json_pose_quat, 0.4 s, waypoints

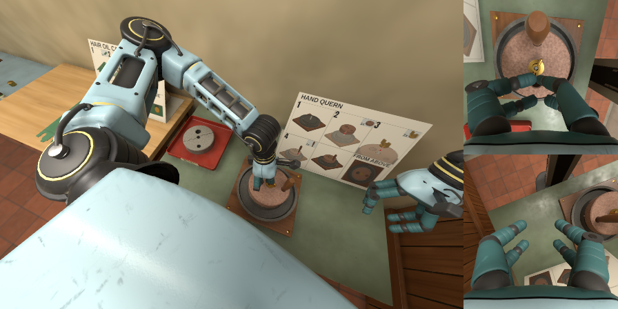R 375 -205 251, -42 4 -91, 8 100 1, 41, tips 19 -29 131, 19 29 131, -19 29 131, -19 -28 131. L 331 61 151, 5 -26 -96, -95 -32 4, 0, tips 1 0 132, 19 -13 106, -19 -12 105, -19 13 106. Base. Head 37 60. Camera 107 41 645, 40 30 -86, 60 -80 0
{"right": {"position": [0.375, -0.205, 0.251], "rotation": [0.216, -0.040, -0.976, -0.012], "gripper": 0.041, "thumb": [0.019, -0.029, 0.131], "index": [0.019, 0.029, 0.131], "middle": [-0.019, 0.029, 0.131], "ring": [-0.019, -0.028, 0.131]}, "left": {"position": [0.331, 0.061, 0.151], "rotation": [0.095, 0.808, -0.573, 0.097], "gripper": 0.000, "thumb": [0.001, 0.000, 0.132], "index": [0.019, -0.013, 0.106], "middle": [-0.019, -0.012, 0.105], "ring": [-0.019, 0.013, 0.106]}, "base": [0.000, 0.000, 0.000], "head": [0.647, 1.041]}

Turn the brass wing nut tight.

{"right": {"rotation": [0.219, -0.040, -0.975, -0.009], "gripper": 0.040, "thumb": [0.019, -0.028, 0.131], "index": [0.019, 0.029, 0.132], "middle": [-0.019, 0.028, 0.131], "ring": [-0.019, -0.029, 0.131]}, "left": {"position": [0.331, 0.066, 0.133], "rotation": [0.108, 0.818, -0.554, 0.111], "middle": [-0.019, -0.013, 0.106]}, "head": [0.644, 1.041]}
